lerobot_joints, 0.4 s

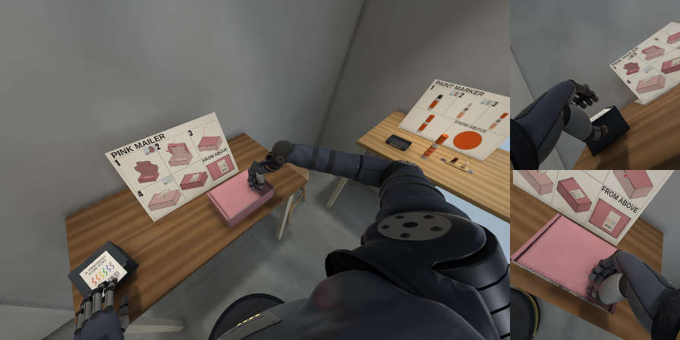R joints 38 60 -53 110 62 -62 34, 480 -240 85, -25 16 -95, 95 23 -22, 10, tips 15 34 124, 21 59 125, 4 58 124, -12 59 121, -27 62 110. L joints 28 61 -111 121 -81 -100 122, 355 250 88, 87 4 -49, -49 -2 -87, 52, tips 16 -13 125, 21 -80 125, 4 -80 125, -12 -81 122, -28 -83 109. Torso joints 718. Base. Camera 119 -38 649, 59 -32 -74, -48 -88 0
{"right_j1.pos": 38.3, "right_j2.pos": 59.9, "right_j3.pos": -52.6, "right_j4.pos": 109.8, "right_j5.pos": 61.5, "right_j6.pos": -62.1, "right_j7.pos": 34.5, "right_grip.pos": 10, "right_thumb_x.pos": 15.2, "right_thumb_y.pos": 34.2, "right_thumb_z.pos": 124.1, "right_index_x.pos": 21.0, "right_index_y.pos": 59.3, "right_index_z.pos": 125.2, "right_middle_x.pos": 4.1, "right_middle_y.pos": 58.4, "right_middle_z.pos": 124.4, "right_ring_x.pos": -12.4, "right_ring_y.pos": 58.5, "right_ring_z.pos": 120.7, "right_little_x.pos": -27.5, "right_little_y.pos": 61.7, "right_little_z.pos": 109.6, "left_j1.pos": 28.4, "left_j2.pos": 60.9, "left_j3.pos": -111.3, "left_j4.pos": 120.8, "left_j5.pos": -81.3, "left_j6.pos": -99.6, "left_j7.pos": 122.4, "left_grip.pos": 54, "left_thumb_x.pos": 15.5, "left_thumb_y.pos": -13.5, "left_thumb_z.pos": 124.7, "left_index_x.pos": 21.3, "left_index_y.pos": -80.0, "left_index_z.pos": 125.1, "left_middle_x.pos": 4.1, "left_middle_y.pos": -80.4, "left_middle_z.pos": 125.3, "left_ring_x.pos": -12.2, "left_ring_y.pos": -80.6, "left_ring_z.pos": 121.8, "left_little_x.pos": -27.9, "left_little_y.pos": -83.3, "left_little_z.pos": 109.3, "t1.pos": 718.2, "forward.pos": 0.0, "left.pos": 0.0, "turn_left.pos": 0.0}

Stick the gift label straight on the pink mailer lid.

{"right_j1.pos": 40.2, "right_j2.pos": 61.1, "right_j3.pos": -51.3, "right_j4.pos": 111.5, "right_j5.pos": 64.2, "right_j6.pos": -64.8, "right_j7.pos": 34.6, "right_grip.pos": 12, "right_thumb_x.pos": 15.3, "right_thumb_y.pos": 33.9, "right_thumb_z.pos": 124.2, "right_index_x.pos": 21.1, "right_index_y.pos": 59.5, "right_index_z.pos": 125.2, "right_middle_x.pos": 4.1, "right_middle_y.pos": 60.9, "right_middle_z.pos": 125.7, "right_ring_x.pos": -12.4, "right_ring_y.pos": 61.5, "right_ring_z.pos": 122.7, "right_little_x.pos": -27.4, "right_little_y.pos": 62.4, "right_little_z.pos": 109.6, "left_j1.pos": 28.9, "left_j2.pos": 61.2, "left_j3.pos": -110.8, "left_j4.pos": 119.8, "left_j5.pos": -80.5, "left_j6.pos": -98.7, "left_j7.pos": 123.6, "left_grip.pos": 42, "left_thumb_x.pos": 14.5, "left_thumb_y.pos": -18.4, "left_thumb_z.pos": 124.7, "left_index_x.pos": 21.3, "left_index_y.pos": -74.0, "left_index_z.pos": 125.1, "left_middle_x.pos": 4.1, "left_middle_y.pos": -74.4, "left_middle_z.pos": 125.3, "left_ring_x.pos": -12.2, "left_ring_y.pos": -74.6, "left_ring_z.pos": 121.9, "left_little_x.pos": -27.9, "left_little_y.pos": -77.2, "left_little_z.pos": 109.3, "t1.pos": 718.0, "forward.pos": 0.0, "left.pos": 0.0, "turn_left.pos": 0.0}
